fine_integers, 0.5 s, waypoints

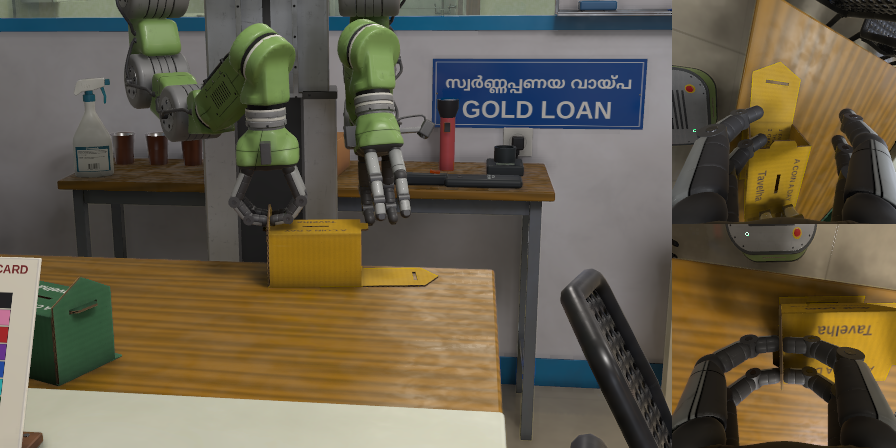R 479 34 85, 0 3 -100, 0 100 3, 0, tips 20 -10 130, 18 5 130, -18 4 129, -18 -11 129. L 469 204 101, 29 8 -95, 95 12 30, 86, tips 18 71 148, 18 -31 150, -18 -28 149, -18 69 149. Base. Camera 1882 119 442, -97 1 -25, 1 100 -1
47870,3366,8511,-42,-31381,-441,0,2036,-964,12964,1842,452,13015,-1842,435,12858,-1842,-1053,12869,46892,20389,10072,19458,22155,3837,8608,1810,7061,14808,1842,-3147,14964,-1842,-2825,14880,-1842,6922,14926,0,0,0

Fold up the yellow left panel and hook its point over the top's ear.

51937,2266,8626,-45,-31408,-448,0,1831,508,11826,1742,-1454,11715,-1942,-1754,10955,-1942,1171,11167,47134,23431,8501,18714,21323,6487,8587,1823,7013,14776,1842,-3153,14959,-1842,-2851,14883,-1842,6914,14917,5,-14,-1
